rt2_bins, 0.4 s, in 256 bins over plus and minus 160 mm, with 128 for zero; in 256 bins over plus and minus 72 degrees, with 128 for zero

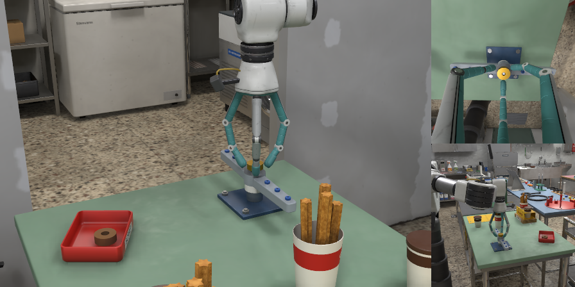R 419 -112 82, 0 0 -100, -33 -94 0, 40, tips 0 -27 199, 23 14 200, -22 13 199. Base. Camera 784 868 522, -26 -90 -36, -96 28 -1

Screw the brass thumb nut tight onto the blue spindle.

0 127 128 128 128 128 126 213 128 132 128 123 125 129 131 126 128 128 128 128
